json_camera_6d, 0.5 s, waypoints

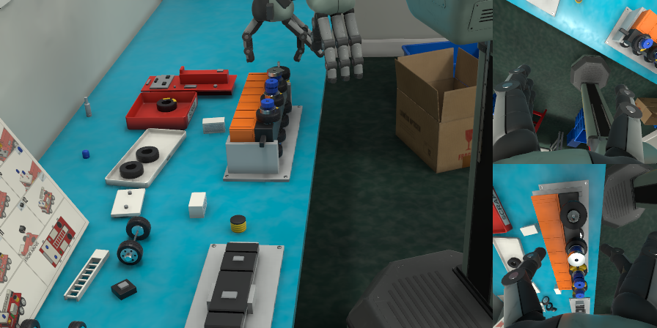R 65 -246 1712, 7 87 48, 99 1 -16, 88, tips 0 -57 146, 23 103 129, 0 48 147, -23 102 129. L 146 -187 1324, 7 87 48, -24 -46 86, 126, tips 0 76 145, 23 -74 147, 0 -74 147, -23 -74 147. Base. Camera 808, -7 -87 -49
{"right": {"position": [0.065, -0.246, 1.712], "rotation": [0.141, -0.488, 0.861, 0.988, 0.009, -0.156], "gripper": 0.088, "thumb": [0.000, -0.057, 0.146], "index": [0.023, 0.103, 0.129], "middle": [0.000, 0.048, 0.147], "ring": [-0.023, 0.102, 0.129]}, "left": {"position": [0.146, -0.187, 1.324], "rotation": [-0.968, 0.177, -0.175, -0.238, -0.457, 0.857], "gripper": 0.126, "thumb": [0.000, 0.076, 0.145], "index": [0.023, -0.074, 0.147], "middle": [0.000, -0.074, 0.147], "ring": [-0.023, -0.074, 0.147]}, "base": [0.000, 0.000, 0.000]}

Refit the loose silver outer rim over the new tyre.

{"right": {"position": [0.060, -0.229, 1.683], "rotation": [0.142, -0.486, 0.862, 0.988, 0.010, -0.157], "gripper": 0.054, "thumb": [0.000, -0.042, 0.140], "index": [0.023, 0.102, 0.129], "middle": [0.000, 0.030, 0.130], "ring": [-0.023, 0.103, 0.129]}, "left": {"position": [0.146, -0.187, 1.324], "rotation": [-0.969, 0.177, -0.175, -0.238, -0.457, 0.857], "gripper": 0.126, "thumb": [0.000, 0.076, 0.145], "index": [0.023, -0.074, 0.147], "middle": [0.000, -0.074, 0.147], "ring": [-0.023, -0.074, 0.147]}, "base": [0.000, 0.000, 0.000]}
